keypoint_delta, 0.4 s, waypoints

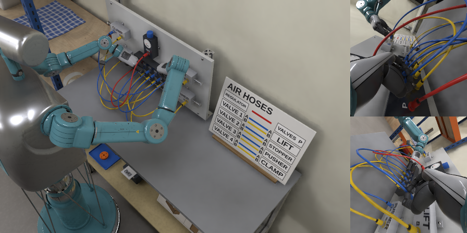R -33 1085 1104, 17 97 18, -65 -3 76, 0, tips 17 37 106, 19 54 108, 7 45 63. L -174 1186 1281, 47 87 16, -74 29 60, 0, tips 18 -37 106, 20 -52 108, 7 -45 63. Base. Camera 1337, 0 77 64, 100 0 0

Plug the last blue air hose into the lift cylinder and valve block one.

R500500500t501506497i501495497m500500500 L498500497499500499499500499t500492496i500508495m500500501 B500500500
